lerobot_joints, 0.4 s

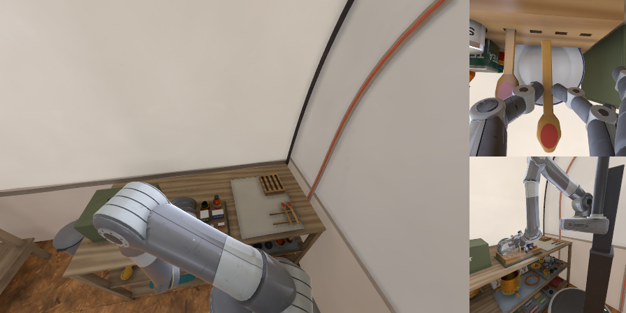R joints -57 53 4 127 -137 76 68, 479 312 145, 88 -6 -48, 7 100 1, 9, tips 0 -17 176, 30 95 177, 0 15 178, -30 94 176. Torso joints 840. Base. Camera 22 135 959, 74 -21 -64, -27 -96 0
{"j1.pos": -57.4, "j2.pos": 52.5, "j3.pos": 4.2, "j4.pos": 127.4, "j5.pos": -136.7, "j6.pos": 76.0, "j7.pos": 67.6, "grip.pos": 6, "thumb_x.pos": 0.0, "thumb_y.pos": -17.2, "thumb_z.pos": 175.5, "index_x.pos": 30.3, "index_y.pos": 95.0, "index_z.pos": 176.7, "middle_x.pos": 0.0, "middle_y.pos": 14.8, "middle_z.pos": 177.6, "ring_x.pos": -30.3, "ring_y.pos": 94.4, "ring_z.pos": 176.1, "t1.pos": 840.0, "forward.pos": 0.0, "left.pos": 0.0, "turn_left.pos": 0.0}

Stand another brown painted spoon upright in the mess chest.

{"j1.pos": -58.5, "j2.pos": 54.9, "j3.pos": 2.9, "j4.pos": 127.0, "j5.pos": -137.9, "j6.pos": 77.7, "j7.pos": 68.9, "grip.pos": 0, "thumb_x.pos": 0.0, "thumb_y.pos": -9.1, "thumb_z.pos": 172.5, "index_x.pos": 30.3, "index_y.pos": 95.6, "index_z.pos": 175.9, "middle_x.pos": 0.0, "middle_y.pos": 0.8, "middle_z.pos": 171.7, "ring_x.pos": -30.3, "ring_y.pos": 94.2, "ring_z.pos": 176.2, "t1.pos": 840.4, "forward.pos": 0.0, "left.pos": 0.0, "turn_left.pos": 0.0}
